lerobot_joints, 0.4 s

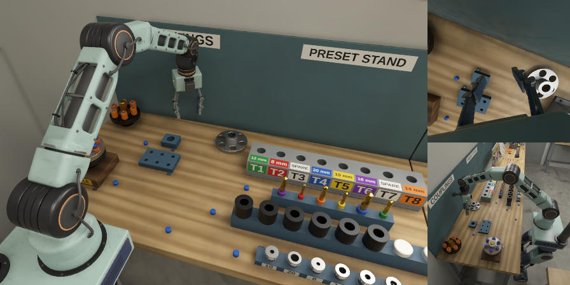R joints 1 49 -9 68 12 59 -47, 670 -47 123, 8 6 -100, 57 -82 0, 72. Torso joints 405. Base. Camera -225 -414 797, 72 21 -66, 28 -96 -1
{"j1.pos": 0.9, "j2.pos": 49.2, "j3.pos": -8.8, "j4.pos": 68.1, "j5.pos": 12.0, "j6.pos": 59.4, "j7.pos": -46.7, "grip.pos": 52, "t1.pos": 405.4, "forward.pos": 0.0, "left.pos": 0.0, "turn_left.pos": 0.0}

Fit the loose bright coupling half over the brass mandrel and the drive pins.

{"j1.pos": 8.9, "j2.pos": 53.6, "j3.pos": -10.0, "j4.pos": 63.3, "j5.pos": 12.8, "j6.pos": 60.9, "j7.pos": -48.0, "grip.pos": 52, "t1.pos": 405.4, "forward.pos": -0.2, "left.pos": -0.2, "turn_left.pos": 0.0}
